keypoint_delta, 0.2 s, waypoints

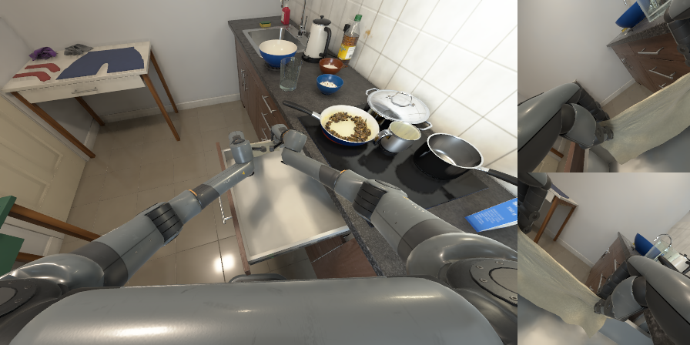R 77 626 634, -10 94 32, -27 -33 90, 0, tips 16 36 125, 24 50 125, 6 51 125, -13 48 121. L -92 622 589, -9 94 33, 27 34 -90, 0, tips 17 -38 124, 24 -51 125, 6 -49 126, -13 -48 121. Base. Head -2 55. Camera 1489, 0 82 57, 100 0 0

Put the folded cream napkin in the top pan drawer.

R501516493504502492501500500t504525490i499487494m500492496r500500500 L501517494502500496502501496t503476491i499515493m500508496r500500500 B500500500
